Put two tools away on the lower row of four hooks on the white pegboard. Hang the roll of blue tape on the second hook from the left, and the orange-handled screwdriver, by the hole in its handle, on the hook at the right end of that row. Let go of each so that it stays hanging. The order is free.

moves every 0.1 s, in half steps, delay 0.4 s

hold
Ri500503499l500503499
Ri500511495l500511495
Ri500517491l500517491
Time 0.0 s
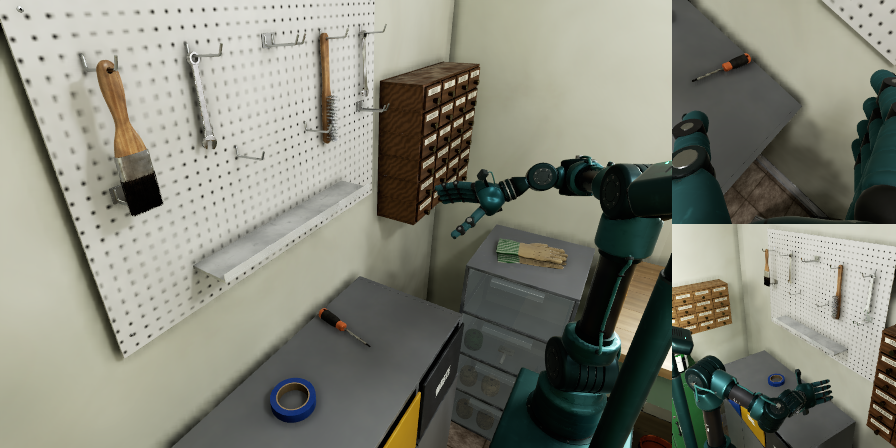C527 R578631514412546513494462592126t500424645i535574647m512574647r488574647l465574647

Ri500520489l500520489
hold
Ri500513490l500513490
Ri500507494l500507494
Ri500504497l500504497
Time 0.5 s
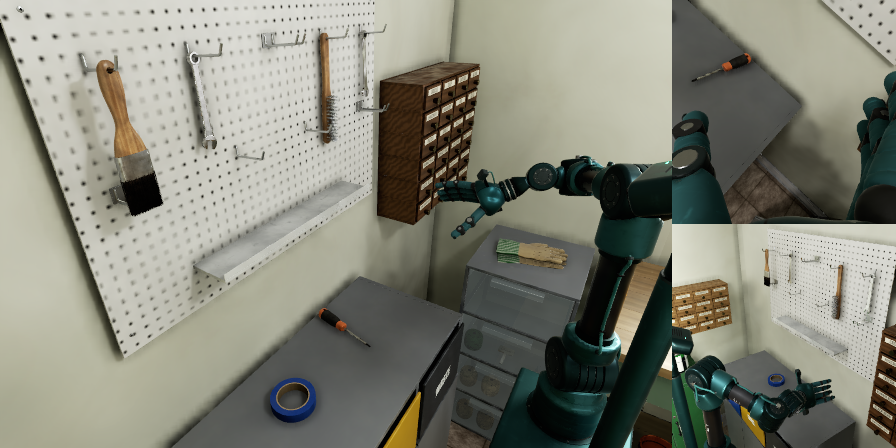C527 R578631514412546513494462592126t500424645i535585641m512574647r488574647l465585641

hold
R495504496i500504496l500504496
R487508489498500499500
R472516477497502497500
R458524465496502494500
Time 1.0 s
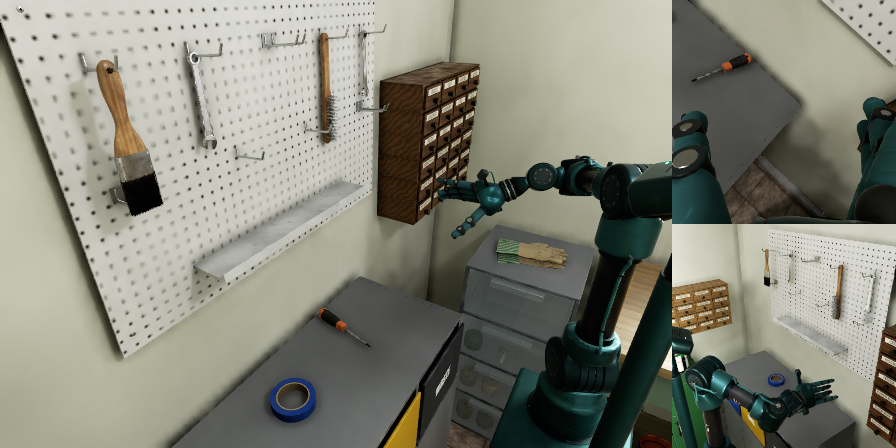C527 R578631514412546513494462592126t500424644i535598633m512574647r488574647l465598633

R445532452494502493500
R434540443492502493500
R431542440493504491500
R429542437495504492500
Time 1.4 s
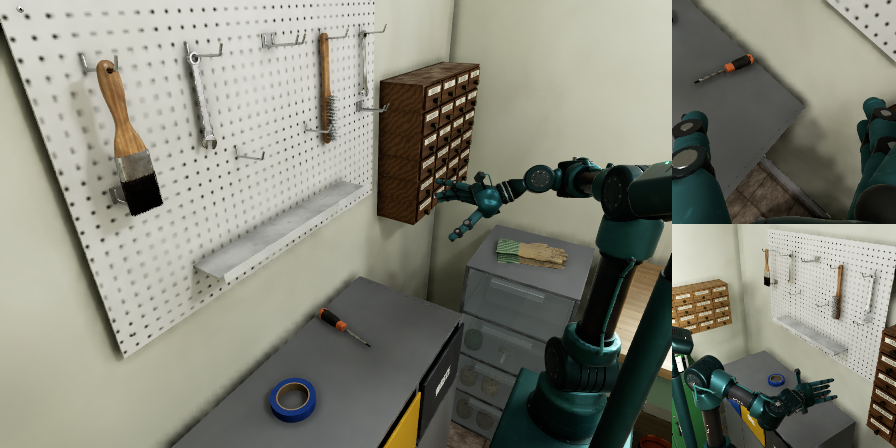C527 R576632513412546513494463593126t500424644i535601630m512574647r488574647l465601630

R433540441495504492500
R434540443495504492500
R435540446494504493500
R436540444494502493500
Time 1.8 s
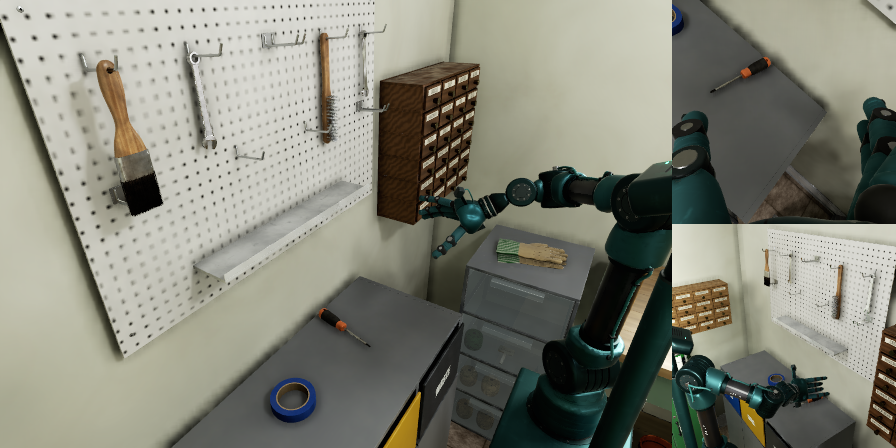C527 R561641501416552512494469595126t500424644i535602629m512574647r488574647l465602629

R436538444494502493500
R432540442493504491500
R431542440493504491500
R427544439495504492500
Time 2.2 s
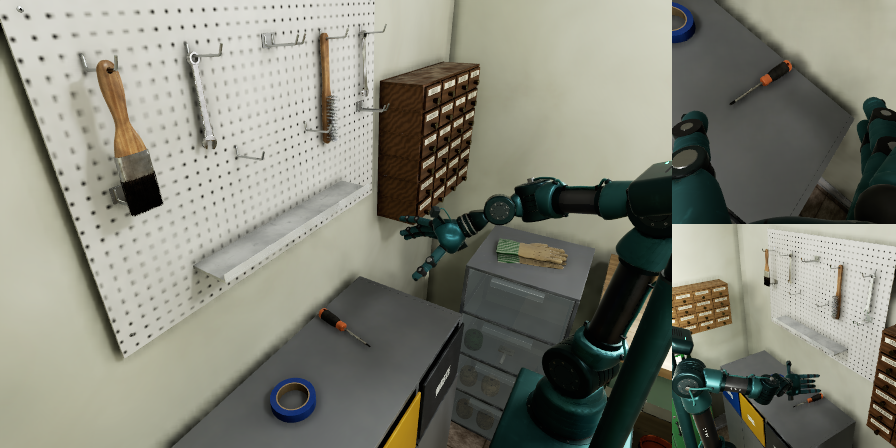C527 R548649490419557512495473596126t500424644i535602629m512574647r488574647l465602629

R425544438494504493500
R424544435492504493500
R426544436493504491500
R426546436495504492500
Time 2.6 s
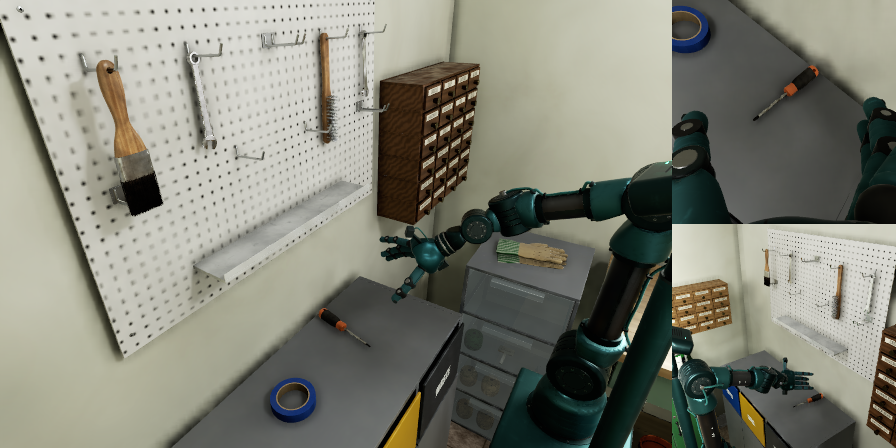C527 R532659477423563510495479598126t500424644i535602629m512574647r488574647l465602629

R426546436495504492500
R426544436493504491500
R425544438493504491500
R425544438494506493500
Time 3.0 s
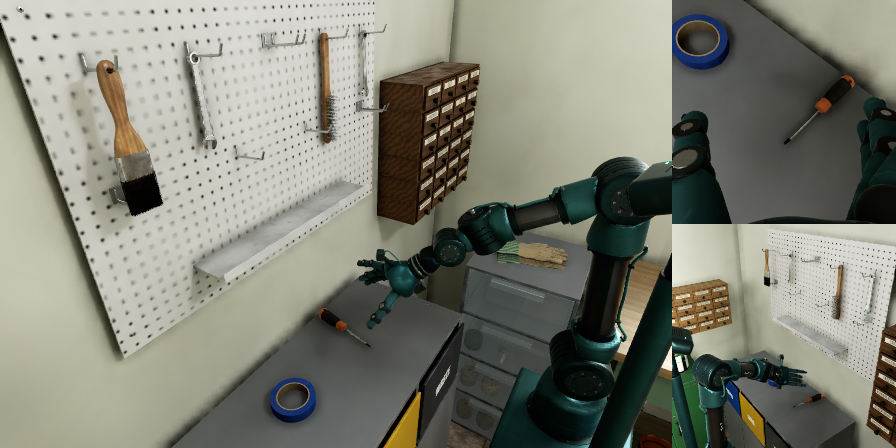C527 R516668463427568509497484599126t500424644i535602629m512574647r488574647l465602629

R424546435494506493500
R426546436495504492500
R427544439495504492500
R433540445494504493500
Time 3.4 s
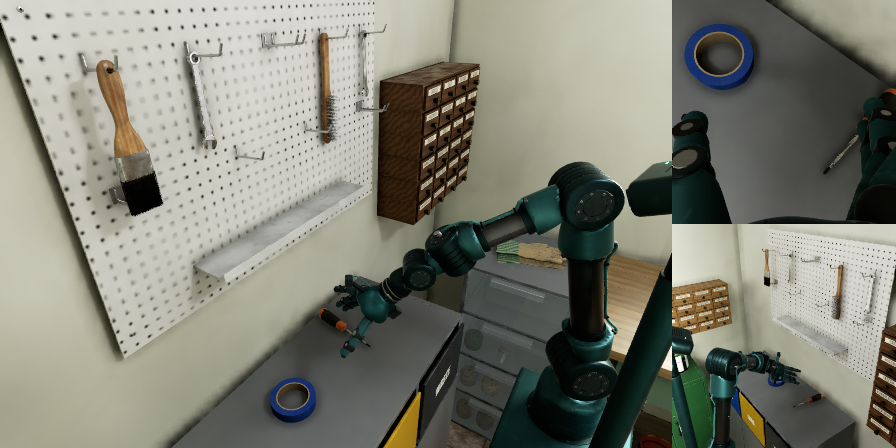C527 R500678450432573508500489599126t500424644i535602629m512574647r488574647l465602629

R441536452494504493500
R456526462
R471518474499502497500
R485508488
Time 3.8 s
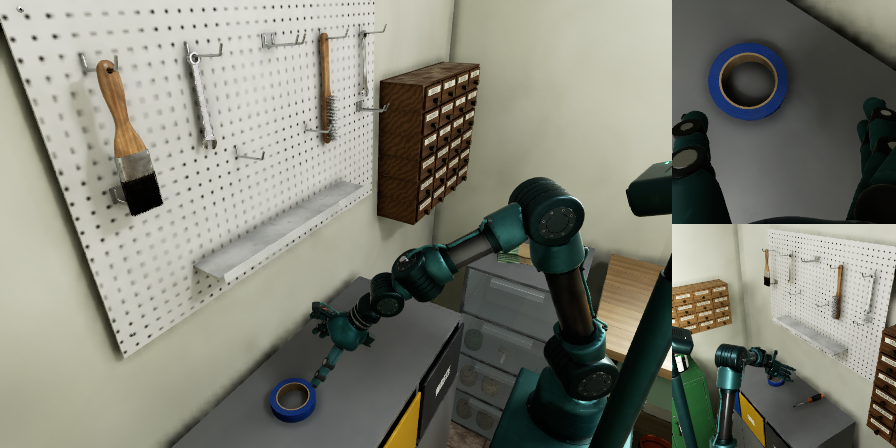C527 R483688436437578507503493600126t500424644i535602629m512574647r488574647l465602629

hold
R500500500
hold
Rt500501500
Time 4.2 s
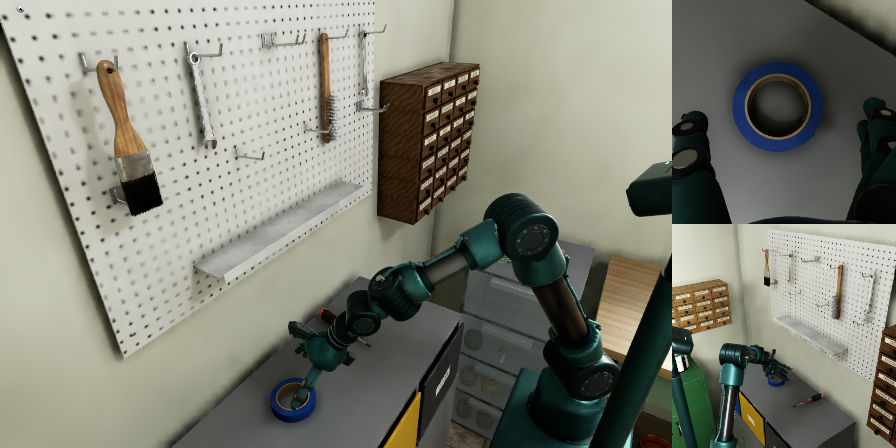C527 R473694428441580506505496600126t500424644i535602629m512574647r488574647l465602629

R498508499t500504500m500496500r500496500
R494520500t500505500m500495500r500495500
R489538500498500499500
R485552499t500502500m500501500r500501500
R487556500t500505501i500498502m500496501r500496501l500498502
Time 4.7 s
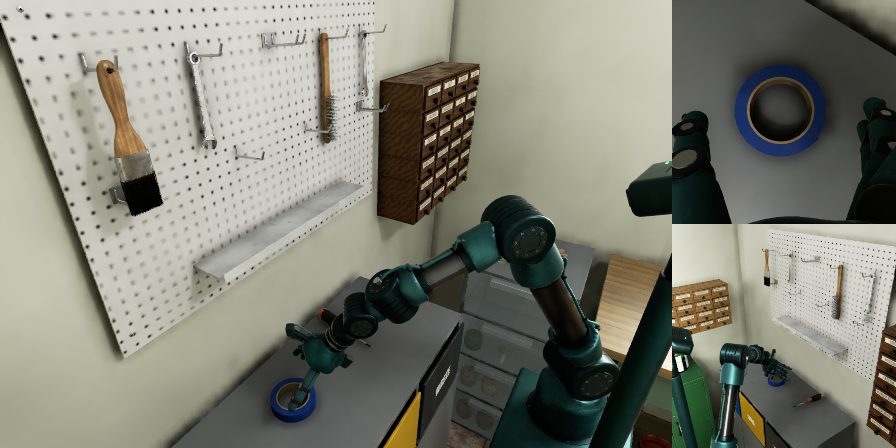C527 R473695428440580507505496600126t500424645i535602629m512574647r488574647l465602629

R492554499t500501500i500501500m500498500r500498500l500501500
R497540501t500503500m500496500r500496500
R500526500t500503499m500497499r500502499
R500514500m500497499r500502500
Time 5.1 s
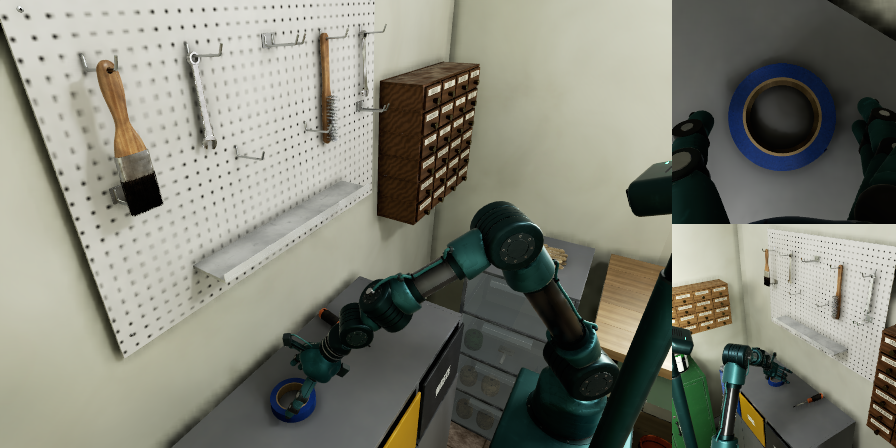C527 R470703428441580506505497600123t500429645i535602629m512570647r488570647l465602629

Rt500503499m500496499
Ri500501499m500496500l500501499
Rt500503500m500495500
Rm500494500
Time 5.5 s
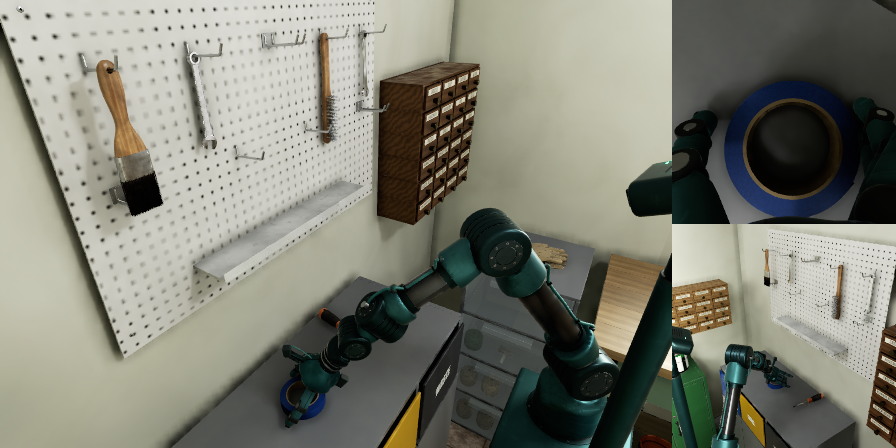C527 R470711428441580506505497600116t500433645i535602630m512565647r488569646l465602630

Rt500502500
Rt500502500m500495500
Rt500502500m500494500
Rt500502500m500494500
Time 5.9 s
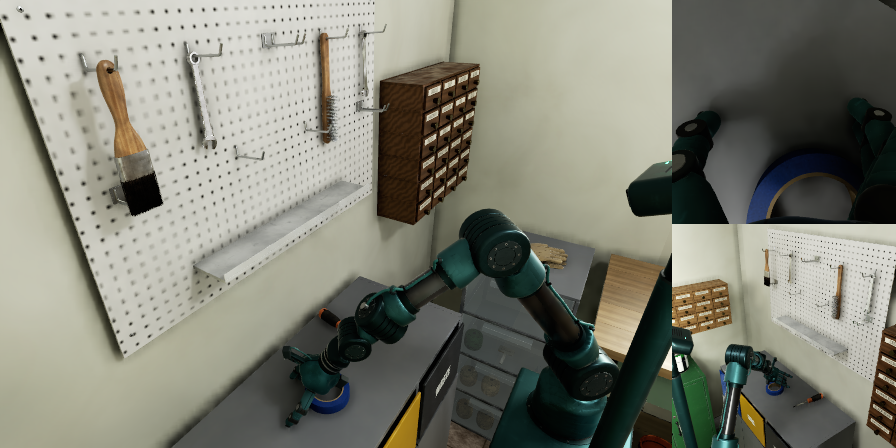C527 R469711428441580506505497600111t500435644i535601631m512560647r488570647l465601630

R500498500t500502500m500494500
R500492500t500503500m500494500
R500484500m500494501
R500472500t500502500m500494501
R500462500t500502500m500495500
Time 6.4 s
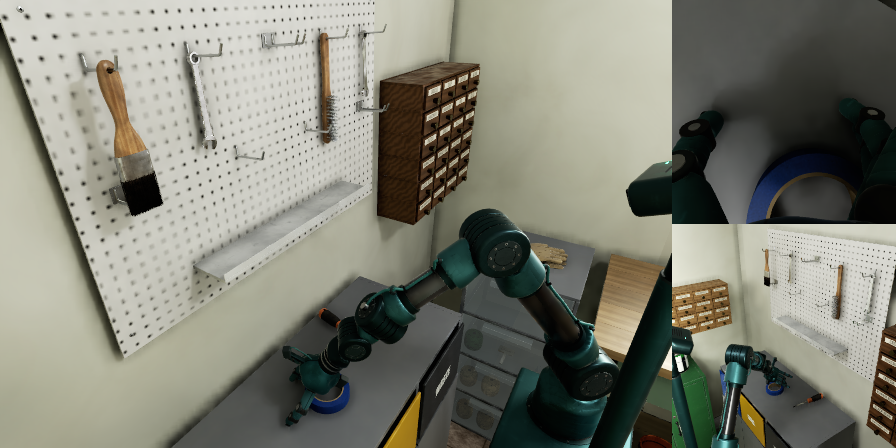C527 R469711428441580506505497600105t500438645i535601631m512552646r488570647l465601630

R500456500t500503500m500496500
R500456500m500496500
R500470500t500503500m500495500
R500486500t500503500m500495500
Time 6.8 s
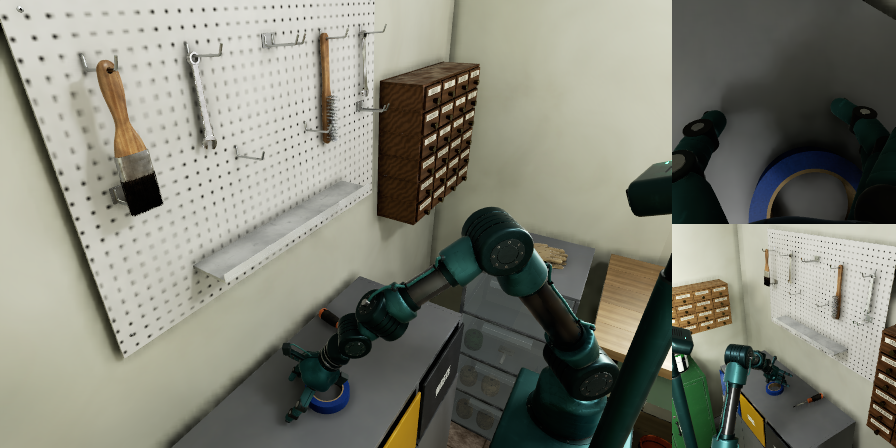C527 R470708428441580506505497600099t500440645i535601631m512546647r488570647l465601631

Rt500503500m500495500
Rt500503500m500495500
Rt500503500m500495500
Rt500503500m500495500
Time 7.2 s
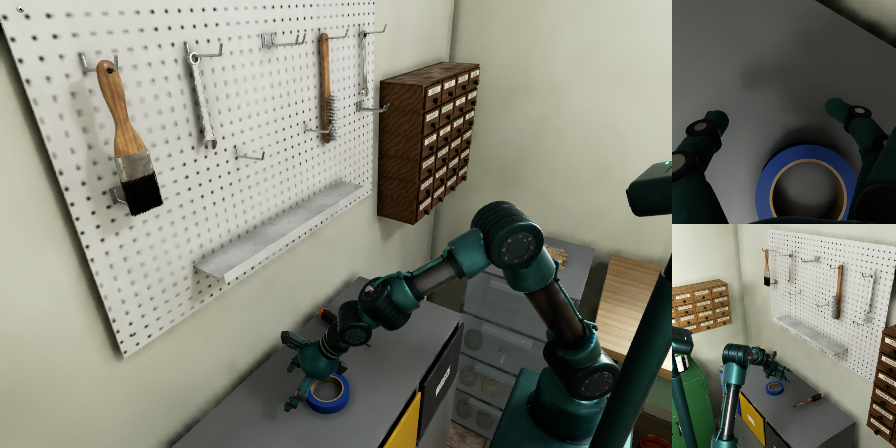C527 R470700428441580506505497600095t500442645i535601631m512541647r488570647l465601631

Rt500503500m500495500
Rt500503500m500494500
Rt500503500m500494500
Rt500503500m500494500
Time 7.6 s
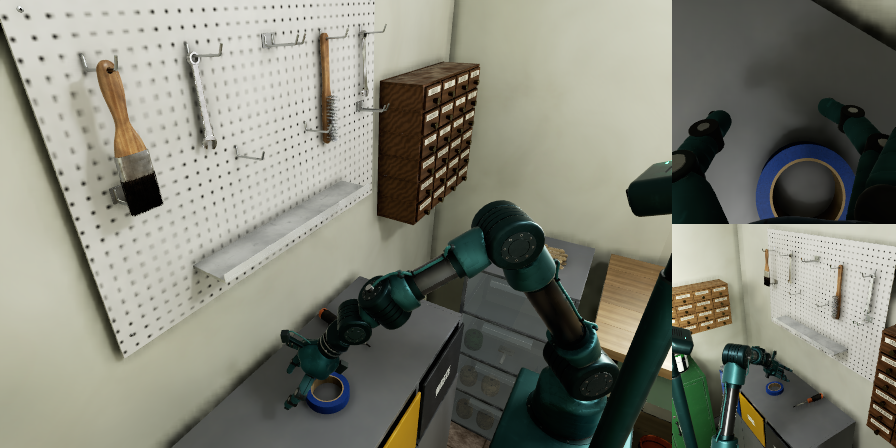C527 R470699428441580506505497600090t500444645i535601631m512536647r488570647l465601631

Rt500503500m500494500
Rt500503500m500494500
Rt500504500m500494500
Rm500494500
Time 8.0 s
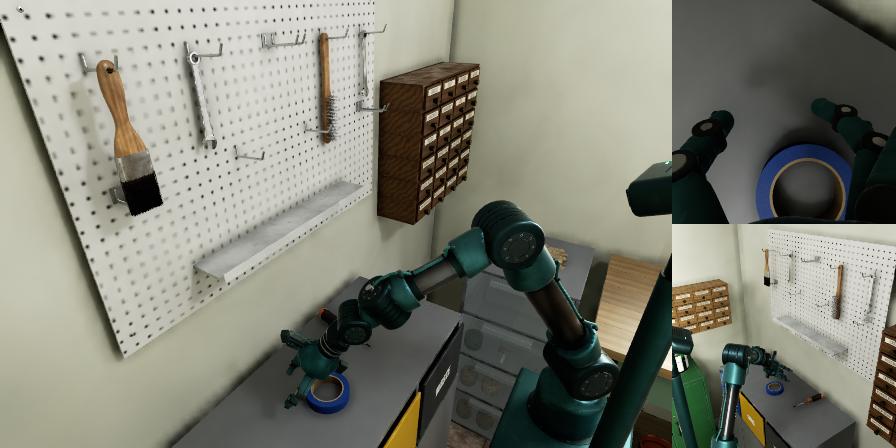C527 R470699428441580506505497600085t500447645i535601631m512530647r488570647l465601631

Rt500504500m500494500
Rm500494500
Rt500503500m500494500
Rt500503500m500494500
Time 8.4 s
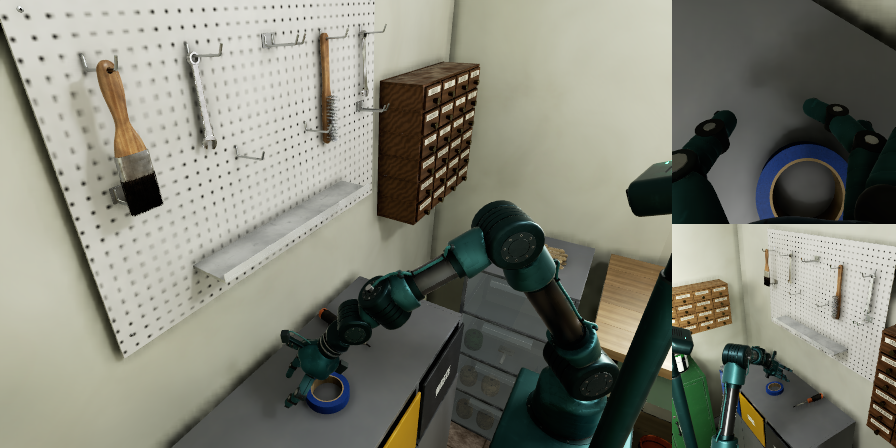C527 R470699428441580506505497600079t500449645i535601631m512523647r488570647l465601631

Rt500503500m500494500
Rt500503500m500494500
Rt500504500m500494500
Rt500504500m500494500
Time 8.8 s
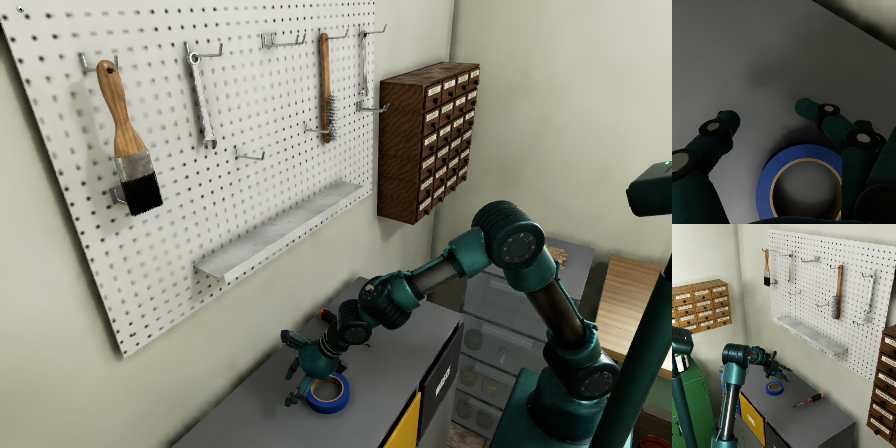C527 R470699428441580506505497600072t500452645i535601631m512516647r488570647l465601631

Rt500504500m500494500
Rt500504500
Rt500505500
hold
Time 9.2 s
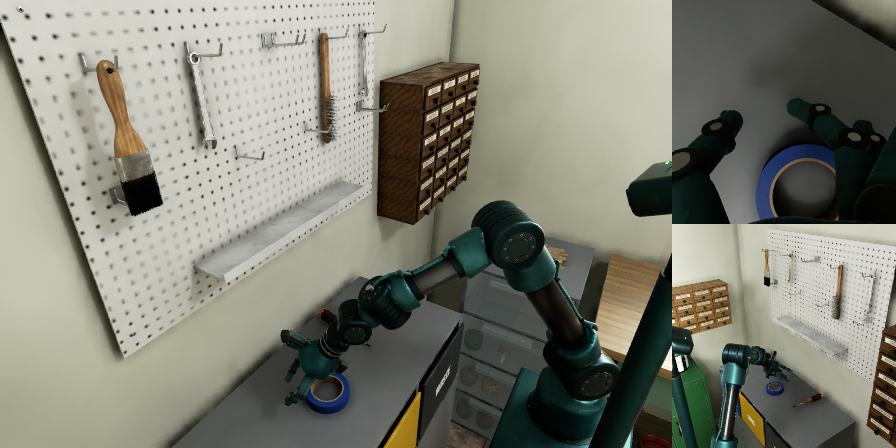C527 R470699428441580506505497600067t500455645i535601631m512510647r488570647l465601631

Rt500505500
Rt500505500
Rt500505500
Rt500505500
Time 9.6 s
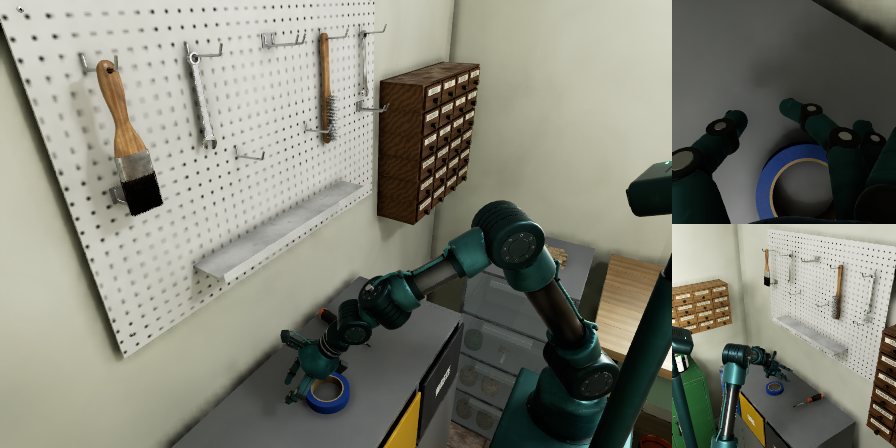C527 R470699428441580506505497600060t500459645i535601631m512504647r488570647l465601631

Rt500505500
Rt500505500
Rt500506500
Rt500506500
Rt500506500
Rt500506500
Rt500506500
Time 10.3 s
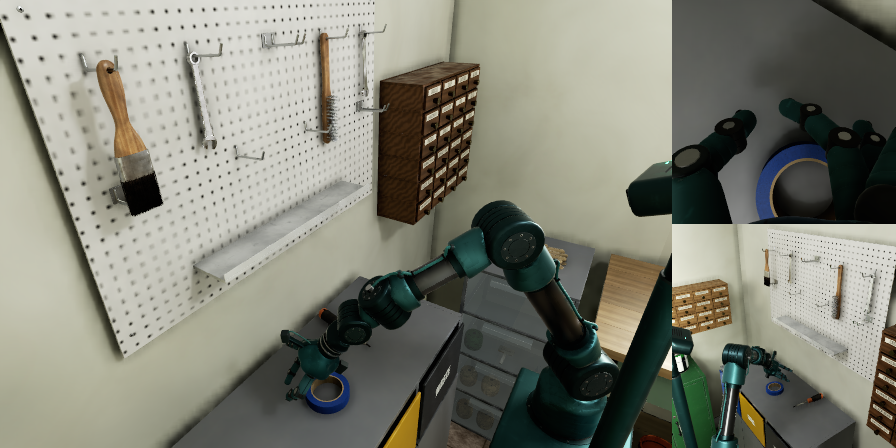C527 R470699428441580506505497600052t500467645i535601631m512504647r488570647l465601631

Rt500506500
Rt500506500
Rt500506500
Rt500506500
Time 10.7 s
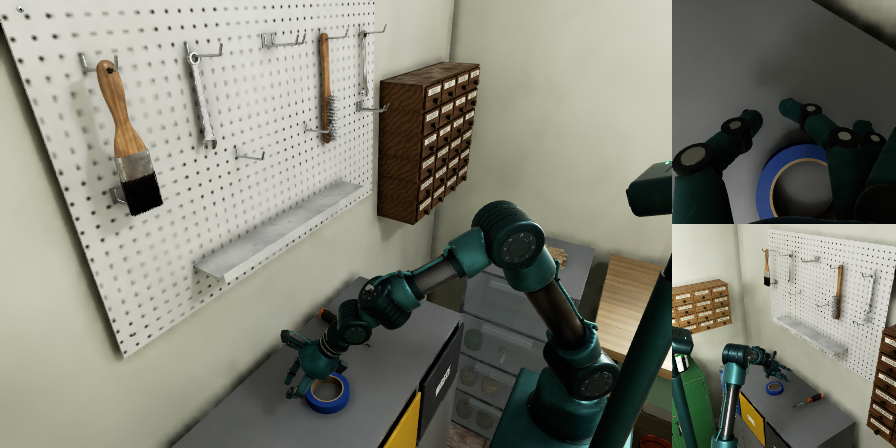C527 R470699428441580506505497600046t500473645i535601631m512504647r488570647l465601631

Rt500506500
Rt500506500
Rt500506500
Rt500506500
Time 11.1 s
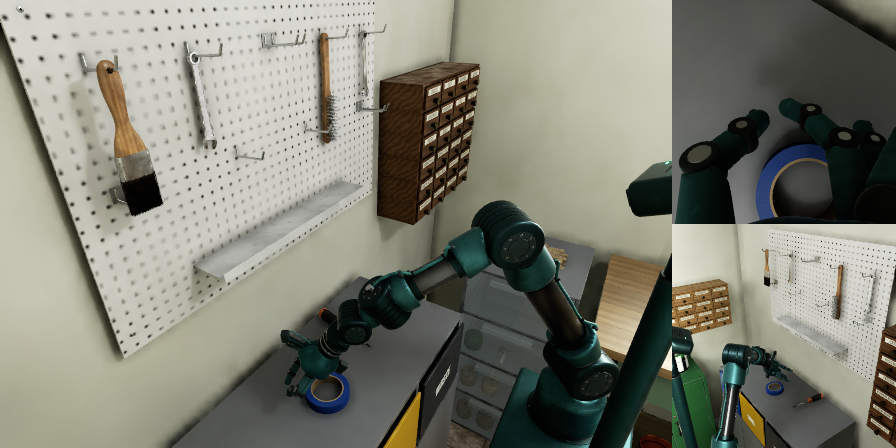C527 R470699428441580506505497600040t500478645i535601631m512504647r488570647l465601631

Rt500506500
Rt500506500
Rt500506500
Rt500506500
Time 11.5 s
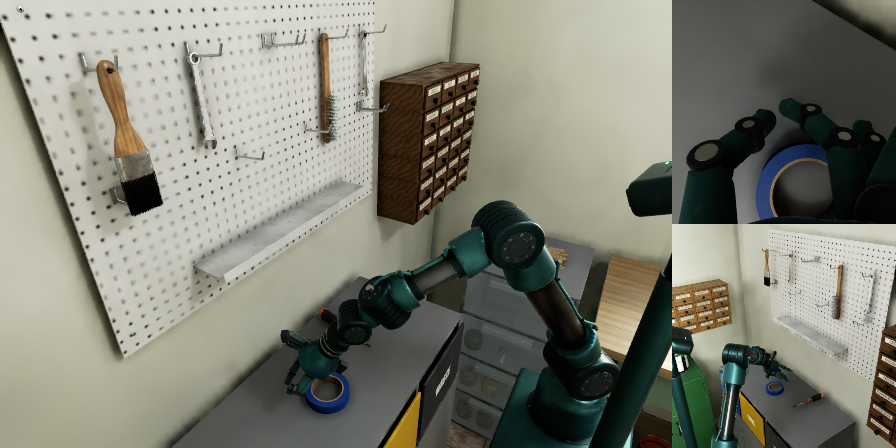C527 R470699428441580506505497600035t500483645i535601631m512504647r488570647l465601631

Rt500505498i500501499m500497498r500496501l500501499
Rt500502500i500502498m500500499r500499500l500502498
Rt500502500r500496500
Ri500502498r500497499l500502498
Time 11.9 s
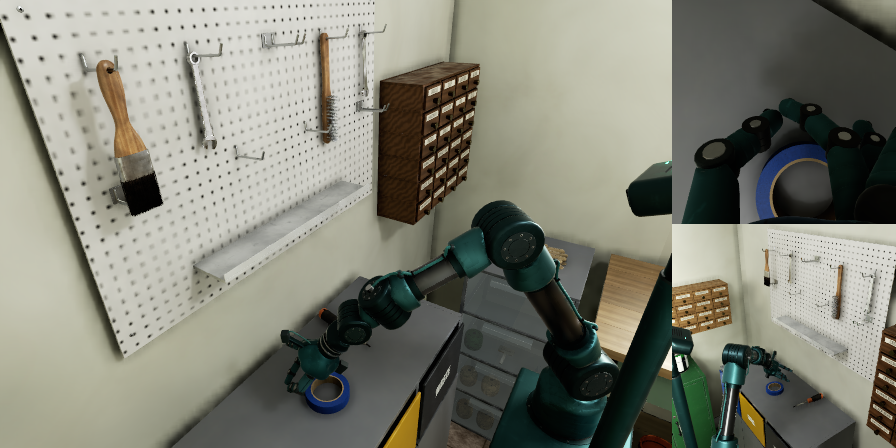C527 R470699428441580506505497600029t500490645i535601631m512504647r488570647l465601631

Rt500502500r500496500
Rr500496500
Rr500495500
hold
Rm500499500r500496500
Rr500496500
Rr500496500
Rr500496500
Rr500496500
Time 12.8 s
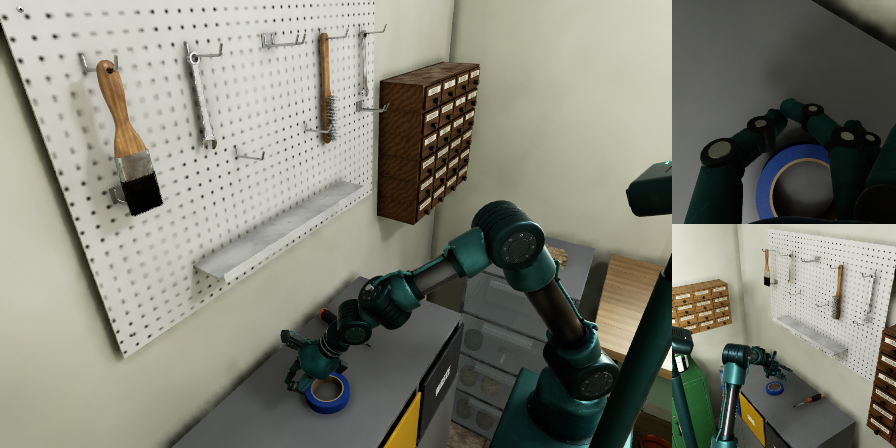C527 R470699428441580506505497600022t500493645i535600632m512505647r488561647l465600631

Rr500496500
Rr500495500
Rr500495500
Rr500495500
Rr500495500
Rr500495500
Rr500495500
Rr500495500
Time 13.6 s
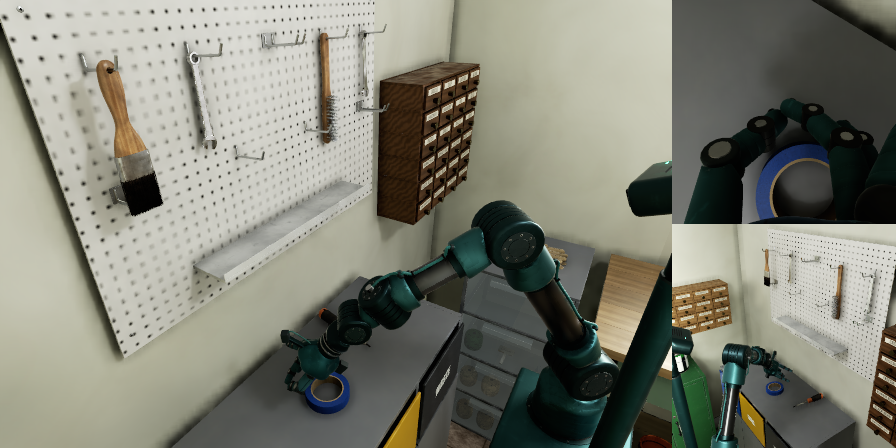C527 R470699428441580506505497600017t500493645i535600632m512505647r488552647l465600631

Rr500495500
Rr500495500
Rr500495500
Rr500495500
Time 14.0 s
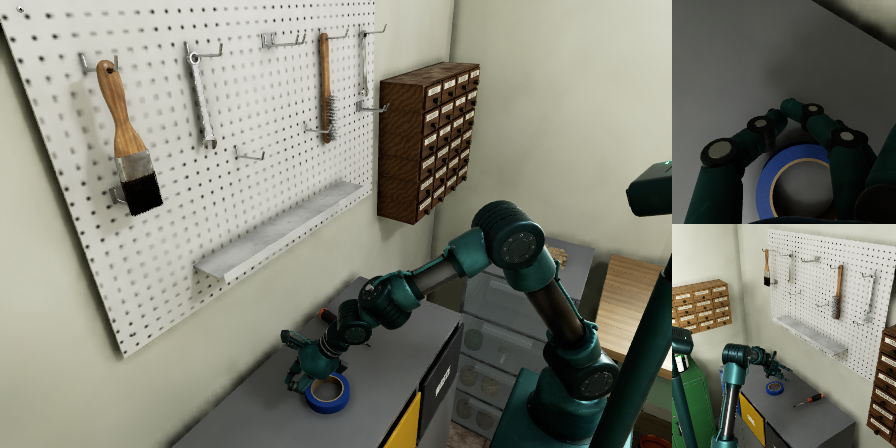C527 R470699428441580506505497600014t500493645i535600632m512505647r488546647l465600631

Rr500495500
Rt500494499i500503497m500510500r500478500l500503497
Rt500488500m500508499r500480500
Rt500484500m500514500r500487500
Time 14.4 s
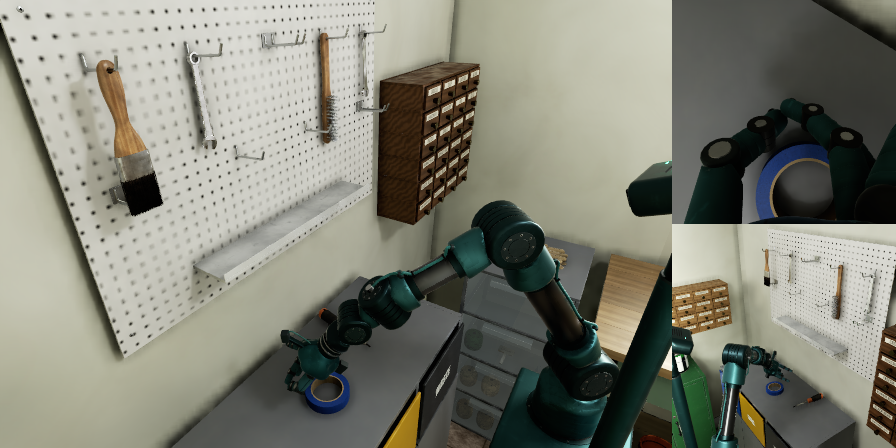C527 R470699428441580506505497600011t500493645i535600632m512505647r488540647l465600631

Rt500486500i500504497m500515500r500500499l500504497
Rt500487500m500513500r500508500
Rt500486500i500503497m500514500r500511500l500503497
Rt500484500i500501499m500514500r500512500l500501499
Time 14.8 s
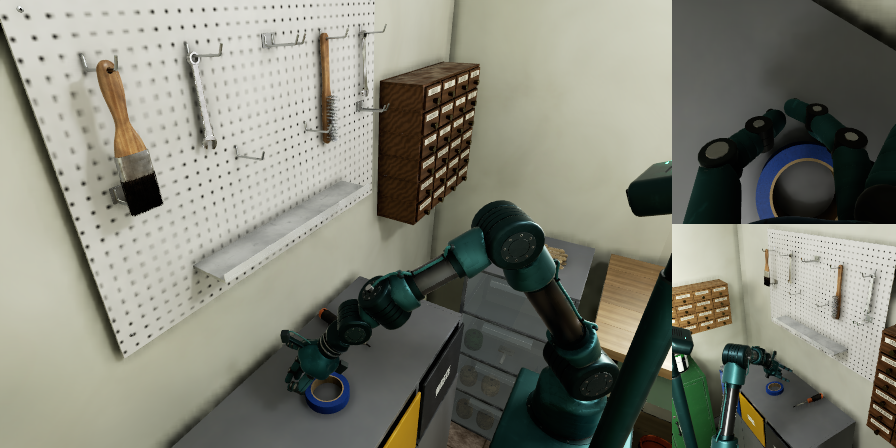C527 R470699428441580506505497600009t500490645i535600631m512510647r488525647l465600631

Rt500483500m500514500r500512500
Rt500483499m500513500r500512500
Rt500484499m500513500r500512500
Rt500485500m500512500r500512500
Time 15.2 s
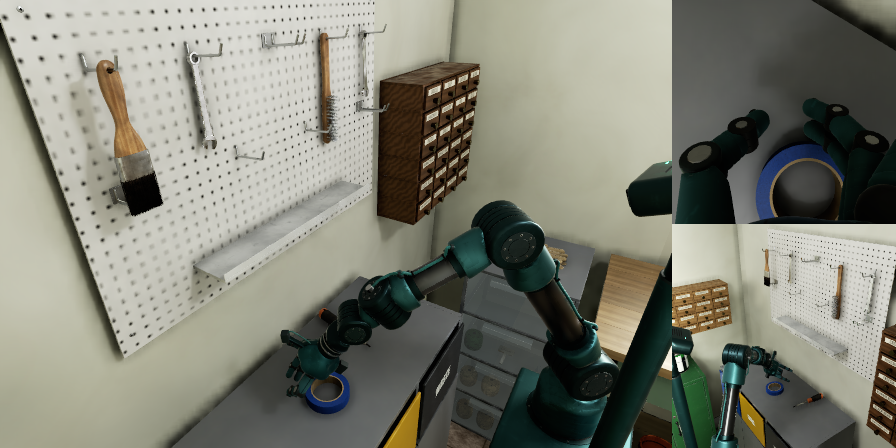C527 R470699428441580506505497600032t500476645i535603629m512525647r488527647l465603629

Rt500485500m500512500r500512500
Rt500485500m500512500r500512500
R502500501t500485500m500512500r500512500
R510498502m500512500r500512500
